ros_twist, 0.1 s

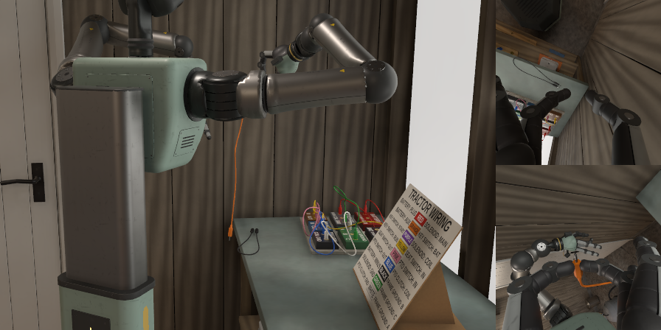R 489 -148 559, 33 82 -47, -4 -49 -87, 6, tips 0 -14 128, 23 83 143, 0 9 131, -23 82 143. L 521 134 348, 9 -2 -100, 62 78 4, 21, tips 0 20 145, 23 -103 129, 0 -19 147, -23 -103 129. Base. Camera -1097 -838 606, 89 42 -19, 42 -91 1

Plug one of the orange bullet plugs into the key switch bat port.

right_twist: {linear: {x: 0.000, y: 0.000, z: 0.000}, angular: {x: 0.00, y: 0.00, z: 0.00}}
right_gripper: {position: 0.000}
right_thumb: {thumb_x: 0.000, thumb_y: 0.000, thumb_z: 0.000}
right_index: {index_x: 0.000, index_y: 0.000, index_z: 0.000}
right_middle: {middle_x: 0.000, middle_y: 0.000, middle_z: 0.000}
right_ring: {ring_x: 0.000, ring_y: 0.000, ring_z: 0.000}
left_twist: {linear: {x: -0.002, y: 0.004, z: 0.001}, angular: {x: 0.00, y: 0.00, z: 0.00}}
left_gripper: {position: 0.021}
left_thumb: {thumb_x: 0.000, thumb_y: 0.000, thumb_z: 0.000}
left_index: {index_x: 0.000, index_y: 0.000, index_z: 0.000}
left_middle: {middle_x: 0.000, middle_y: 0.000, middle_z: 0.000}
left_ring: {ring_x: 0.000, ring_y: 0.000, ring_z: 0.000}
cmd_vel: {linear: {x: 0.006, y: 0.005}, angular: {z: -0.16}}
